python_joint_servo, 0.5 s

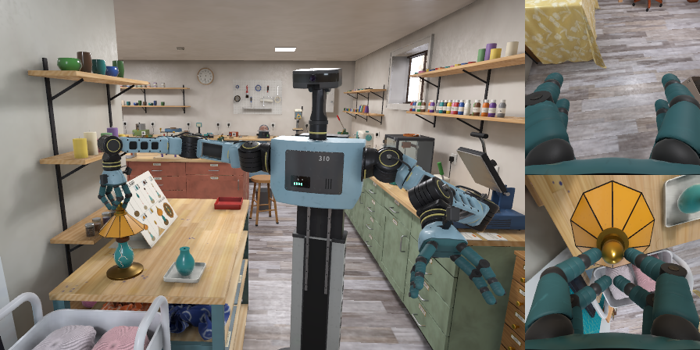R joints 72 103 -68 74 93 -95 -118, 292 -679 1069, 0 0 -100, 1 100 0, 25, tips 19 -20 130, 19 22 131, -19 8 127, -19 -9 127. L joints 37 62 -28 115 34 -71 138, 600 346 1109, 81 14 -57, 17 -98 0, 112, tips 19 66 131, 19 -66 131, -19 -66 131, -19 66 131. Torso joints 751. Base. Camera 1242 192 1441, -93 -31 -21, -32 95 1
right.servo_j([1.254, 1.802, -1.185, 1.286, 1.619, -1.665, -2.062])
right.gripper.move(0.025)
right.move_thumb(0.019, -0.020, 0.130)
right.move_index(0.019, 0.022, 0.131)
right.move_middle(-0.019, 0.008, 0.127)
right.move_ring(-0.019, -0.009, 0.127)
left.servo_j([0.646, 1.080, -0.496, 2.011, 0.594, -1.239, 2.401])
left.gripper.move(0.112)
left.move_thumb(0.019, 0.066, 0.131)
left.move_index(0.019, -0.066, 0.131)
left.move_middle(-0.019, -0.066, 0.131)
left.move_ring(-0.019, 0.066, 0.131)
torso.move(0.751)
base.move(0.000, 0.000, 0.000)

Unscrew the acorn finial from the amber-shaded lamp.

right.servo_j([1.296, 1.805, -1.219, 1.213, 1.606, -1.671, -0.800])
right.gripper.move(0.030)
right.move_thumb(0.018, -0.023, 0.131)
right.move_index(0.019, 0.023, 0.131)
right.move_middle(-0.019, 0.022, 0.130)
right.move_ring(-0.019, -0.021, 0.130)
left.servo_j([0.644, 1.082, -0.496, 2.012, 0.594, -1.238, 2.403])
